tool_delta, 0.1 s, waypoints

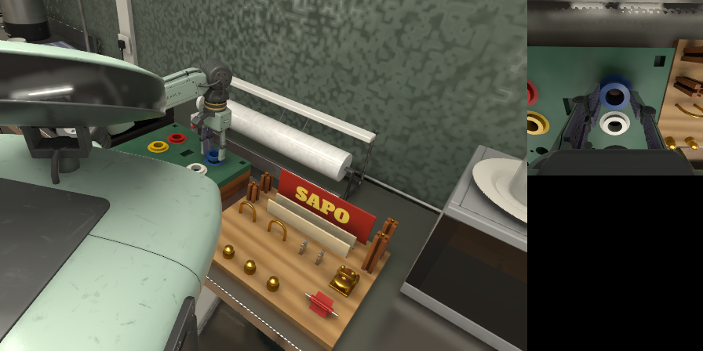R -91 584 901, 0 100 0, 79 0 -61, 47. Base. Camera 704, 6 59 80, 99 -11 0

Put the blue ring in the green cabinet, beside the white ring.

R500500501500499500491 B500500500
